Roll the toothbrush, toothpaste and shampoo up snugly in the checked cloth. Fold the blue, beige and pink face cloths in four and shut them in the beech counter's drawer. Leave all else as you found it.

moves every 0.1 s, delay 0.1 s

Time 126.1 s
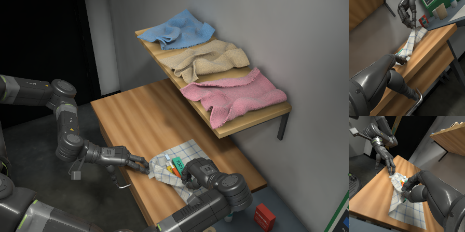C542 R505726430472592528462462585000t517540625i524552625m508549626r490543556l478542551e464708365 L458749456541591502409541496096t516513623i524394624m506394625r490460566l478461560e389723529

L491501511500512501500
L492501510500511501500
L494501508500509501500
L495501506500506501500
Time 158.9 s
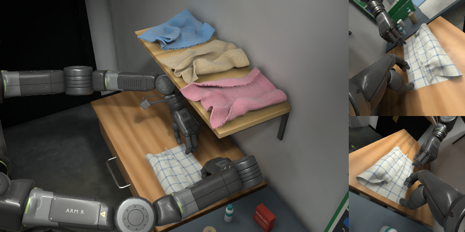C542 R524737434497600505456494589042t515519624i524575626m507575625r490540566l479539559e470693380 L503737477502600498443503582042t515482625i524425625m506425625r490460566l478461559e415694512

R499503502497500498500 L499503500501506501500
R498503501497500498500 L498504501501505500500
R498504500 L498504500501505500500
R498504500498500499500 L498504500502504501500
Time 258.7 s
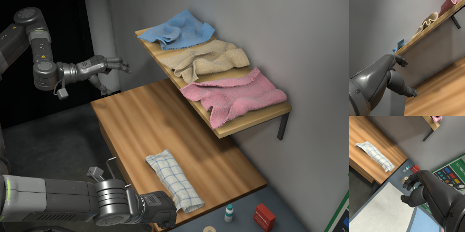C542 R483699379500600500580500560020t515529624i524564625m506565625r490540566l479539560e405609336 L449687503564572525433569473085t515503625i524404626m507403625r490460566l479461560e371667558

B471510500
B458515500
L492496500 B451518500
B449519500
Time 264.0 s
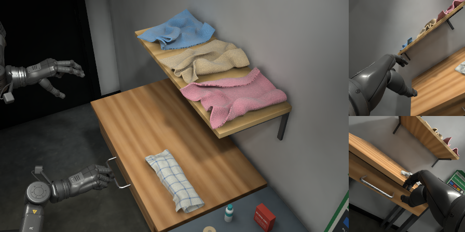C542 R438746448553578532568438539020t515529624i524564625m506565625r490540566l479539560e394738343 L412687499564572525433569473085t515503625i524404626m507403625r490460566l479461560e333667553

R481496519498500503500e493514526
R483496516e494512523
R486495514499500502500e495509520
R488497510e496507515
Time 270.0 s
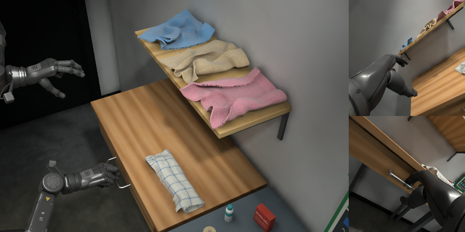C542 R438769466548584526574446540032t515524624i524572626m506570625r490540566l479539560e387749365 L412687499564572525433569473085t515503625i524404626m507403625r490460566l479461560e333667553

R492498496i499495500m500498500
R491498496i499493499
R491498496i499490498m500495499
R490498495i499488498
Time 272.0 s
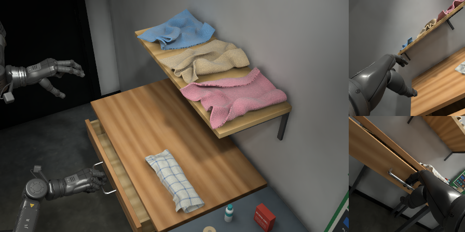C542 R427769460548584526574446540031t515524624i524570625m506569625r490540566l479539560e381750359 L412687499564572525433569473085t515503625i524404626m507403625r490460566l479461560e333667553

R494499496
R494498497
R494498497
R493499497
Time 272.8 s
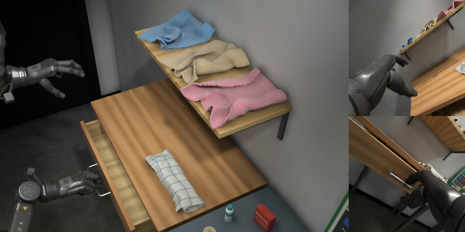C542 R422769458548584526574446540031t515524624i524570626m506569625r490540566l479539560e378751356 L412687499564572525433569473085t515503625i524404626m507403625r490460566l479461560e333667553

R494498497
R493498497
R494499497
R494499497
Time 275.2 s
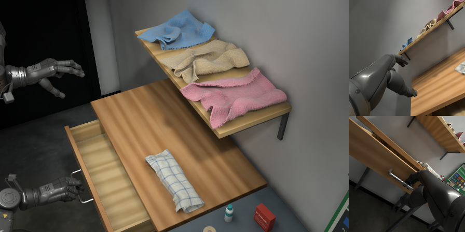C542 R409769452548584526574446540031t515524624i524570625m506569625r490540566l479539560e370751350 L412687499564572525433569473085t515503625i524404626m507403625r490460566l479461560e333667553

R494499496
R494499496
R494499497
R494499497e500500498
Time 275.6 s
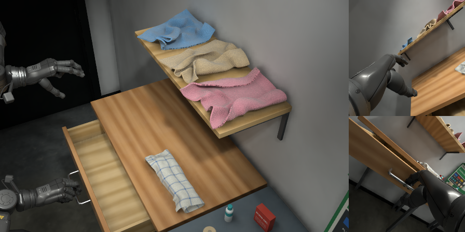C542 R407769450548584526574446540031t515524624i524570626m506569625r490540566l479539560e369751349 L412687499564572525433569473085t515503625i524404626m507403625r490460566l479461560e333667553

R494499497i500496499e500499498
R494499497
R494499497
R493500496
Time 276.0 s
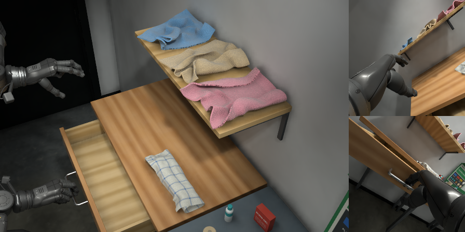C542 R405769449548584526574445540030t515524624i524569626m506569625r490540566l479539560e368751348 L412687499565572525433569473085t515503625i524404626m507403625r490460566l479461560e333667553

R494499497i499498499
R494499497
R494499497
R494499497
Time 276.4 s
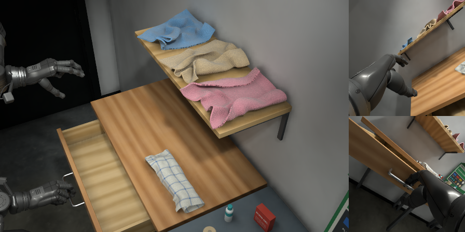C542 R402769448548584526574446540031t515524624i524570625m506569625r490540566l479539560e367751347 L412687499564572525433569473085t515503625i524404626m507403625r490460566l479461560e333667553

R494499496
R494499496
R494499497
R494499497
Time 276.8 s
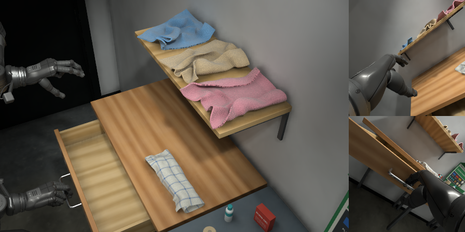C542 R400769447548584526574446540031t515524624i523570625m506569625r490540566l479539560e365750346 L412687499564572525433569473085t515503625i524404626m507403625r490460566l479461560e333667553

R494499497
R494499497
R494499496
R494499496i500497500
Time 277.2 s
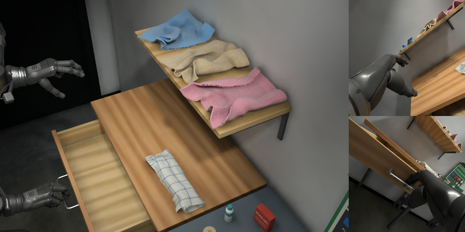C542 R398769446548584526574446540031t515524624i523570625m506569625r490540566l479539560e364750345 L412687499564572525433569473085t515503625i524404626m507403625r490460566l479461560e333667553

R495499497
R496499498
hold
hold
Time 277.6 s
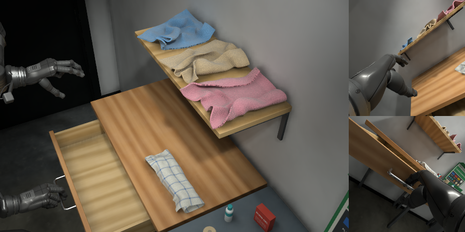C542 R396769445548584526574446540031t515524624i524570626m506569625r490540566l479539560e362750344 L412687499564572525433569473085t515503625i524404626m507403625r490460566l479461560e333667553

hold
R500496500 L501498500t500496500i500504500m500505500
R501492500 L503498501t500490500i500510500m500511500
R501486500i500497499e505501503 L505496502t500489500i500511500m500512500
R501481500 L507495503t500490500i500510500m500512500
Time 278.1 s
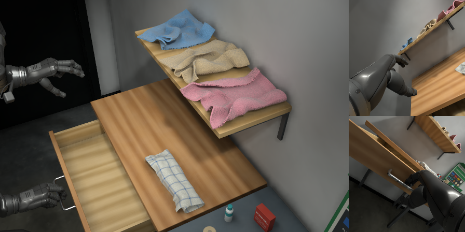C542 R396768445548584526574446540030t515524624i524569626m506569625r490540566l479539560e362750344 L413687499564572525433569473076t515499625i524408626m507408625r490460566l479461560e333667553

R502475500 L509493504t500490500i500511500m500512500
R502471500i500502500 L510492505t500490500i500511500m500505500
R502469501i500503501 L511491505501500499500t500491500i500505500m500505500
R502470501e504504513 L511490506t500498500i500503500m500503500
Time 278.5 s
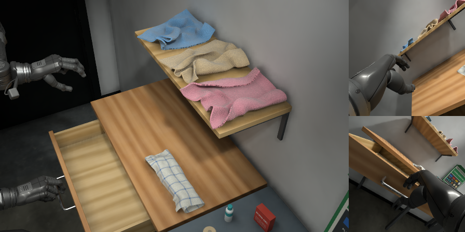C542 R396758445548584526574446540029t515524624i524567625m506569625r490540566l479539560e364751346 L416685501564572525433569473049t515486625i524422626m507422626r490460566l479461560e333666553

R505473502 L511490505500500498500t500497500
R509475504 L511490505501500498500t500497499i500504499m500502499
R515477507500499499500 L510490504501500498500t500498500i500501500m500501500
R519478509501498499500 L510489505501500497500
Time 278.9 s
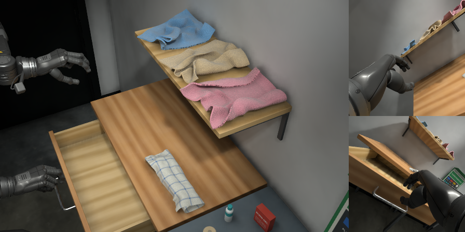C542 R399746446548584526574445540031t515524624i524570626m506569625r490540566l479539560e366753352 L421681504566571526434571474041t515481625i524426626m507425625r490460566l479461560e333665553

R522478511501497499500e523499517 L511489505501500497500t500501500i500499500e499495500
R523479511501497499500e525498517 L510490505501500498500
R523478510501498498500e525497517 L510489504501500497500
R521479509501498498500 L510490504501500497500
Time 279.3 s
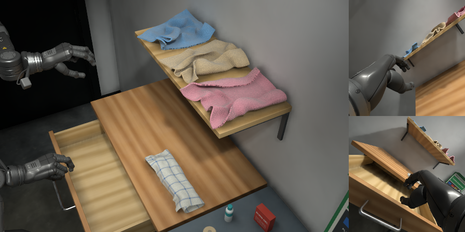C542 R408737451548583529571444542031t515524624i524570626m506569625r490540566l479539560e375753360 L426676506568568527437573475040t515481624i524426625m507426625r490460566l479461560e333663553

R520478509502498498500 L510490505502500497500
R520478509502498498500 L510490505
R519479508502498497500 L510491504501500498500
R520478508502497497500 L510490504501500497500
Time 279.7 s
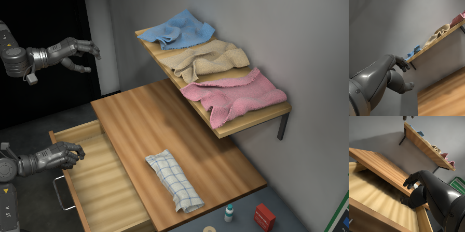C542 R417729455549581532569441543031t515524624i524570626m506569625r490540566l479539560e384751366 L431672509571565528440576476040t515481624i524426625m507426625r490460566l479461560e334663553

R520479507502497497500e522490507 L511492505501500497500
R520479507502498497500e522489506 L511492505501500498500
R520478507503498496500 L511493505501500498500
R519478508503497496500 L510492505501500498500
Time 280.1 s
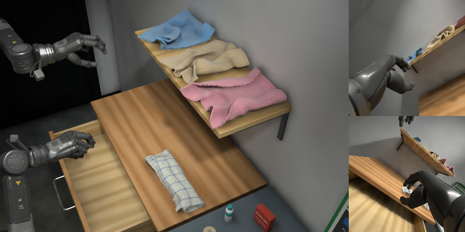C542 R426720459551578535564438544031t515524624i524570626m506569625r490540566l479539560e393747370 L436669511573562529442578477040t515481624i524426625m507426625r490460566l479461560e335663552

R518478507503497497500 L510493505501500498500
R518478507503497497500 L511493505e503496498
R517477507503498496500 L512493505501500498500
R516477506502498496500 L512493505
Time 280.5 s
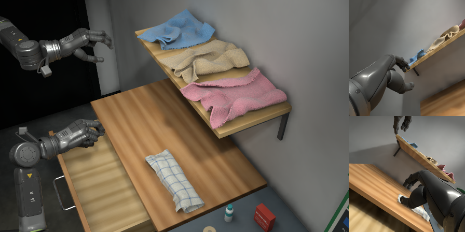C542 R434710463553574541559433544031t515524624i524570626m506569625r490540566l479539560e400743372 L441666514574560530444580478040t515481624i524426625m507426625r490460566l479461560e336663552

R516476506502497497500 L511494506500500498500
R515476506503497497500 L511494506500500498500
R515475506503498497500 L512494505501499498500
R514475506502498497500e517486507 L512494505
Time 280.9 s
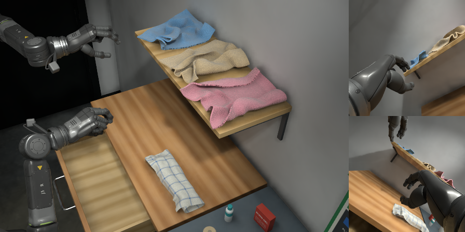C542 R442701466555570545554428544031t515524624i524570626m506569625r490540566l479539560e406738375 L446664517576558530446581478040t515481624i524426625m507426625r490460566l479461560e338663551

R514474506503498497500e517485507 L512494506
R513474506503498497500e515485507 L512493506501500498500
R512473506503498497500 L512493505501499498500
R512473505503498497500 L512495505
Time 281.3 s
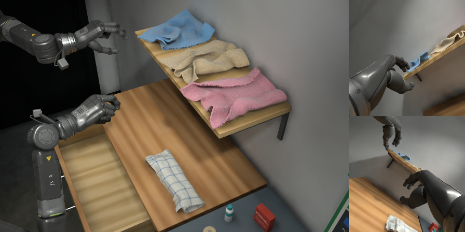C542 R448690469557566549550425543031t515524624i524570626m506569625r490540566l479539560e413731378 L452662519576556531448583479040t515481624i524426625m507426625r490460566l479461560e341663549

R513473505502498497500 L512495506500499499500e507499496
R512472505502498497500 L512495506500500498500e506498496
R511471505503498497500 L513495506501500498500e507500496
R510472504503498498500 L512496506e507500496
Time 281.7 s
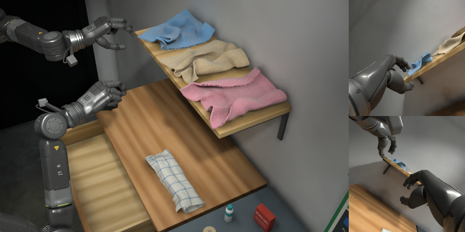C542 R454679472558562553546422542031t515524624i524570626m506569625r490540566l479539560e418725382 L458660522577555532449584479040t515481624i524426625m507426625r490460566l479461560e344662548

R509477504502498498500 L511497505501499499500e507501496
R507479503502498498500 L508496504e505500497
R504485501 L505498502
R502490500501500499500 L503498501500500499500
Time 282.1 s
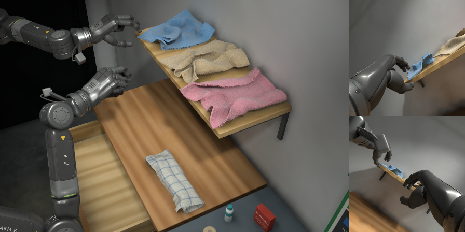C542 R458668474558559557542419541031t515524624i524570626m506569625r490540566l479539560e422719384 L463659525578554534451584479040t515481624i524426625m507426625r490460566l479461560e346662546

R500495500501500499500 L501498500
hold
hold
hold
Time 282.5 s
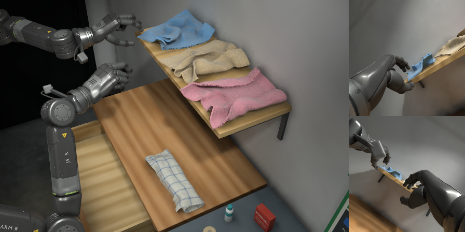C542 R459666475558557557541418540031t515524624i524570626m506569625r490540566l479539560e423717385 L464659525578553533451585479040t515481624i524426625m507426625r490460566l479461560e347662546

hold
hold
hold
L499499498
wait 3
L500499500
hold
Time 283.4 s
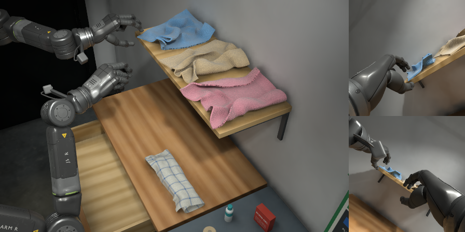C542 R459666475558557557541418540031t515524624i524570626m506569625r490540566l479539560e423718385 L464659525578553533451585479040t515481624i524426625m507426625r490460566l479461560e347663546

L501500501
L502501501
L503502501500499500500
L503503501
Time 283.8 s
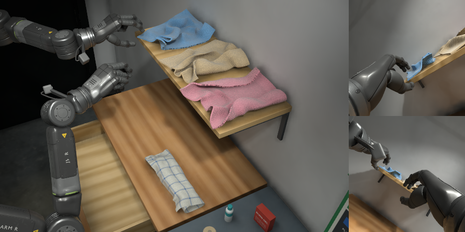C542 R459666475558557557541418540031t515524624i524570626m506569625r490540566l479539560e423718385 L465660526578553534451585479040t515481624i524426625m507426625r490460566l479461560e348663546

L503503501
L502503502
L502503502
L502504502
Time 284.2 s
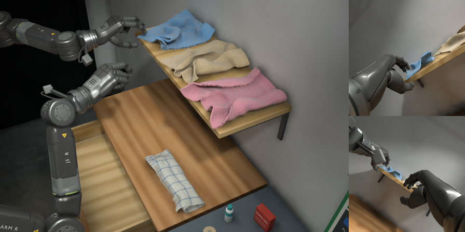C542 R459666475558557557541418540031t515524624i524570626m506569625r490540566l479539560e423718385 L467661526578553534451585479040t515481624i524426625m507426625r490460566l479461560e349664545

L502504501
L502503500
L501503500
L501504500
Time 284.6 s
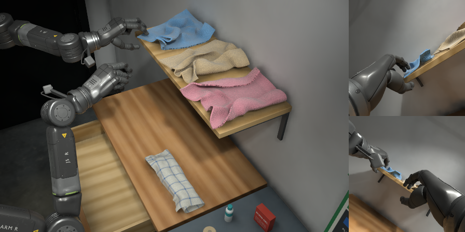C542 R459666475558557557541418540031t515524624i524570626m506569625r490540566l479539560e423718385 L468663527578553534451585479040t515481624i524426625m507426625r490460566l479461560e349665545

L500505500
L499504499
L499502499
L499501499
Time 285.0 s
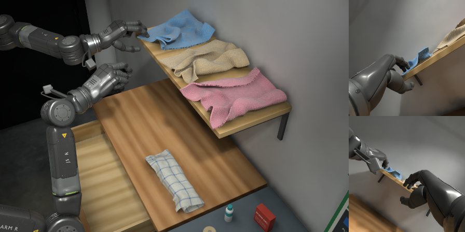C542 R459666475558557557541418540031t515524624i524570626m506569625r490540566l479539560e423718385 L468666527578553534451585479041t515481624i524426625m507425626r490460566l479461560e350667545

hold
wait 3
L498500499
L497500499m499501499
L497500498i500502500m499502499
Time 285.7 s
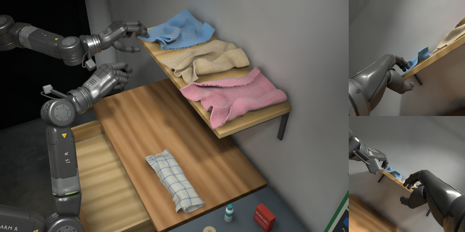C542 R459666475558557557541418540031t515524624i524570626m506569625r490540566l479539560e423718385 L468666527578553534452585479042t515481624i524425625m507424626r490460566l479461560e350667545

L496500498
R499498499 L495499498
L495500497m500503499
L495500497i499503500
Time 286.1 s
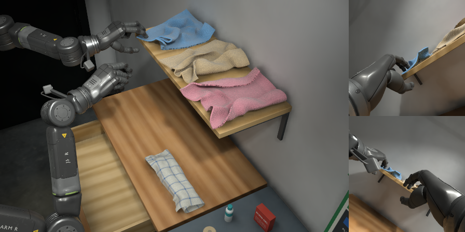C542 R459666475558557557541418540031t515524624i524570626m506569625r490540566l479539560e423717385 L467666527578553534452585479042t515481624i524424626m506424625r490460566l479461560e349668546

L494500497i499503500m501504500
L494500497i499504500
L495500498
L496500498i500504499m500504499
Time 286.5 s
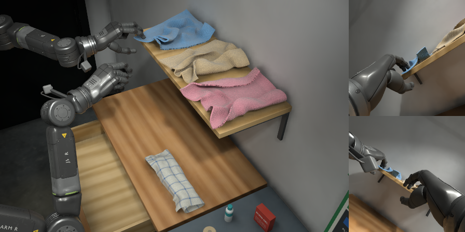C542 R459666475558557557541418540031t515524624i524570626m506569625r490540566l479539560e423717385 L465666526578553534452585479041t515481624i523425626m507425626r490460566l479461560e348668546

L497500498
hold
hold
hold
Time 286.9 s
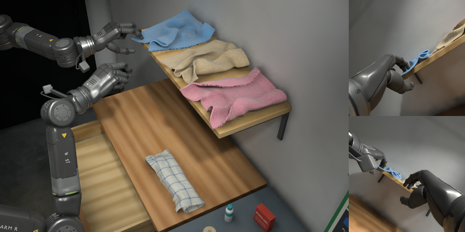C542 R459666475558557557541418540031t515524624i524570626m506569625r490540566l479539560e423717385 L464666525578553534452585479040t515481624i523426625m506426625r490460566l479461560e347668546

hold
L499500499m499503499
L499499499500500500500t500499500i500503500m499504500
Lt500495500i500505500m500505500
hold
L500499500i500505500m500505500
L500498500t500496500i500506500m500506500
L500497499t500496500i500506500
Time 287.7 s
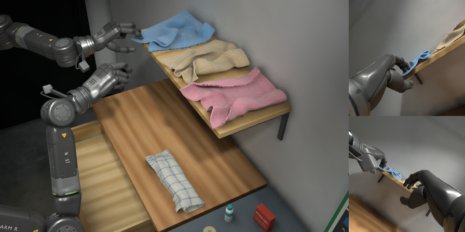C542 R459666474558557557541418540031t515524624i524570626m506569625r490540566l479539560e423717385 L464666525578552534452585479033t515476624i524429626m506428626r490460566l479461560e347668546

L500497499t500496500i500507499m500507499
L500496499t500496500i500508499m500507499
L500496499t500496500i500508499m500507499
L500496499t500496500m500506500
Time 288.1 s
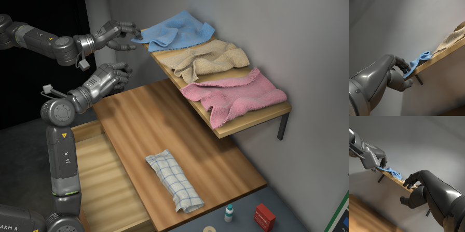C542 R459666475558557557541418540031t515524624i524570626m506569625r490540566l479539560e423717385 L464664525578553534452585479023t515472624i524435626m507434626r490460566l479461560e348667546

L500496500t500496500i499506500m500506500
L500496500500501501500t500496500i499506500m500506500
L500496499t500496500i500506500m500507499
L500496499t500496500i500507499m500507499
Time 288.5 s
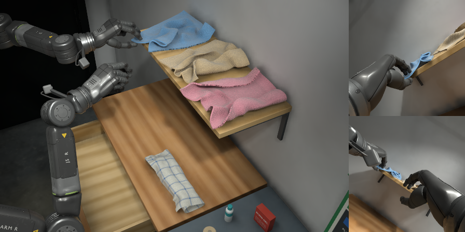C542 R459666475558557557541418540031t515524624i524570626m506569625r490540566l479539560e423717385 L464663525578553534451585479012t515467624i524441626m507440626r490460566l479461560e348666546

L500496499t500496500i500507499m500507499
L500496500t499495500i500507500m500506500
Lt499495500i499507500m500506500
L499498499t500493499i499508498m499506499
